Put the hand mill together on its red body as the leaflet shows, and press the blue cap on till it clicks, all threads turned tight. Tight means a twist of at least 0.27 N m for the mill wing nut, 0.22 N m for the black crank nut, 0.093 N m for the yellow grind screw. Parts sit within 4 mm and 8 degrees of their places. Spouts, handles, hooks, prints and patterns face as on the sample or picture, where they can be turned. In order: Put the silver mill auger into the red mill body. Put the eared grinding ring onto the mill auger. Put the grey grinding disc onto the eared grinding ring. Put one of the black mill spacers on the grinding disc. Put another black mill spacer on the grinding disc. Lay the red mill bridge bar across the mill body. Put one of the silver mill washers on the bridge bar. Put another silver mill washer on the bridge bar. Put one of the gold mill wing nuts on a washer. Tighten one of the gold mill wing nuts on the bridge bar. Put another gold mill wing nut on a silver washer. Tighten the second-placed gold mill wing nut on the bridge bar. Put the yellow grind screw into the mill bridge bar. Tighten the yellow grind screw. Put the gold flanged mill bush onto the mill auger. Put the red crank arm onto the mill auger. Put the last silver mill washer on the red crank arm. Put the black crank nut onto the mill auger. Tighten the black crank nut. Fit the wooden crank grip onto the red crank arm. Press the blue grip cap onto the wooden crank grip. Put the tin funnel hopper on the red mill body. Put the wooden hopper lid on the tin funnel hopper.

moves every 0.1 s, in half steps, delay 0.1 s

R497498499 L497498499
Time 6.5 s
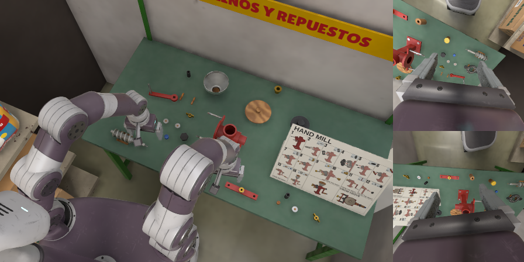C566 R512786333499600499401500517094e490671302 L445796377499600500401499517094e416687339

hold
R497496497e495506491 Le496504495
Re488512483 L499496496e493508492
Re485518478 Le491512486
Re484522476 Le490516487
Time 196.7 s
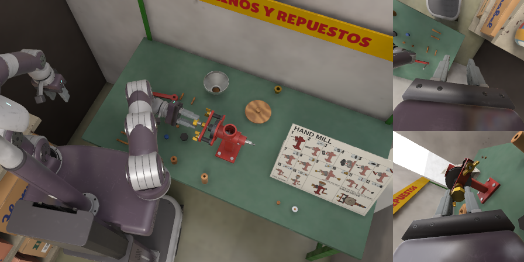C566 R490839408591499459475579444031e440775407 L365786410499600499402499517042e362682359

R499498498
hold
hold
hold
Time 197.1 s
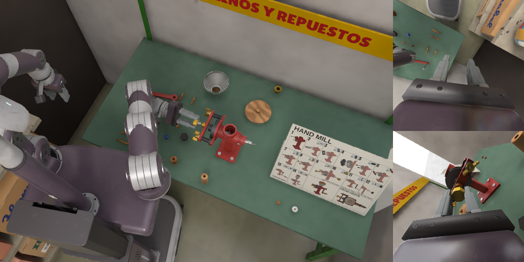C566 R490839408591499459475579444031e440775407 L365786410499600499402499517042e362682359

hold
hold
R501498497540500481500
R501498497583500464500
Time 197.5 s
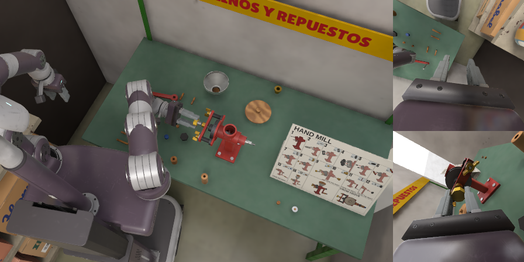C566 R490839408591499459476580446031e440775407 L365786410499600499402499517042e362682359

R501498497601500456500
R501500497601500456500
R502500499601500456500
R502500499601500456500
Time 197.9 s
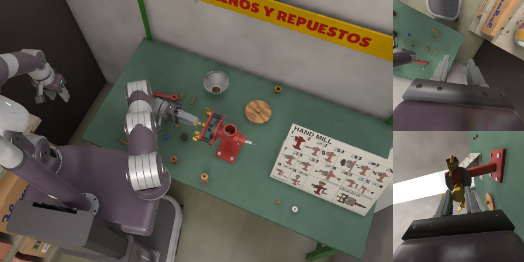C566 R490839408591499459507599514031e441775407 L365786410499600499402499517042e362682359

R502500499601500456500
R502500499601500456500
R502498499601500456500
R502498499601500456500
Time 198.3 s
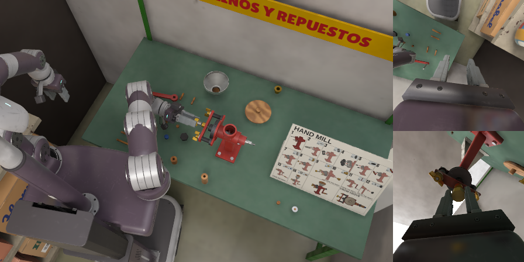C566 R490839408591500459534558574031e441776407 L365786410499600499402499517042e362682360

R502498499601500456500
R502498499603500455500
R502498499603500455500
R502498499601500456500
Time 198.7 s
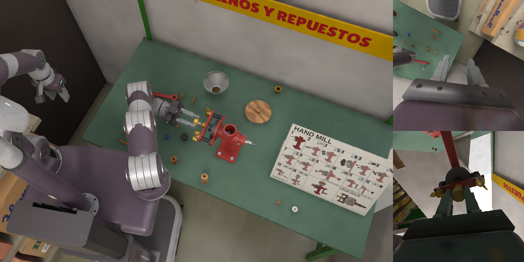C566 R490839408591500459540481589031e441776406 L365786410499600499402499517042e362682360

R502498499601500456500
R502498499601500456500
R502498499603500455500
R502498499603500455500
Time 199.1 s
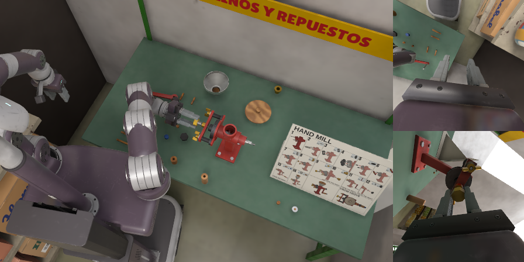C566 R490839408591500459522416550031e441776406 L365786410499600499402499517042e362682360

R502498499601500456500
R502498499601500456500e499498504 Le500498500
R502498499601500456500
R502498499601500456500
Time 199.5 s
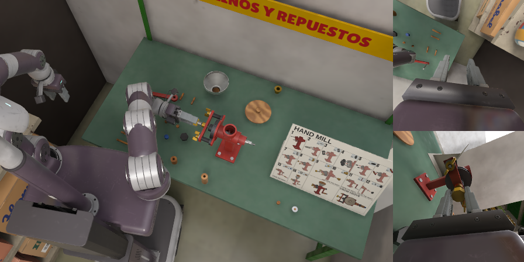C566 R490839408591499459490403479031e441776405 L365786410499600499402499517042e362682360

R502498499603500455500
R502498499603500455500
R501498497601500456500
R501498497594500460500
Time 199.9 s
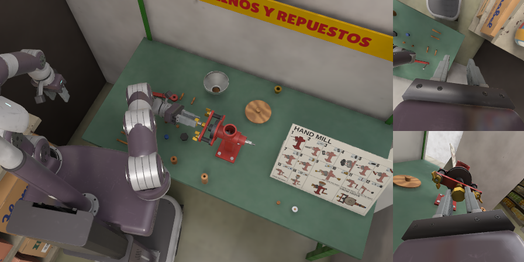C566 R490839408591499459464450421031e441777405 L365786410499600499402499517042e362682360

R501498497561500475500
R502498499524500490500
hold
R502498499500500500500
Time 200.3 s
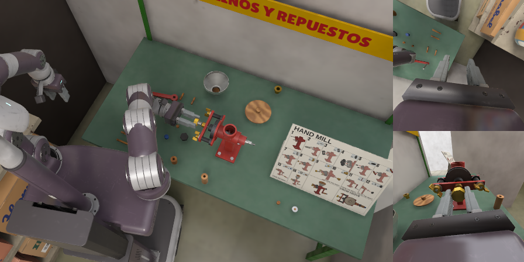C566 R490839408591499459459487410031e441777404 L365786410499600499402499517042e362682360

hold
R502498499493500504510
R502498499456500520500
R501498497417500536500
R501500496397500545500
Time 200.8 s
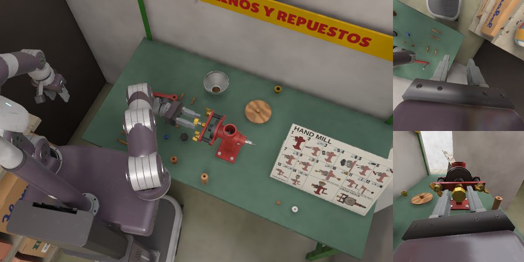C566 R490838408591499459460474412041e441776405 L365786410499600499402499517042e362682360

R499500498393500546500
R499500498391500547500
R499498498391500547500
R501498497392500549500
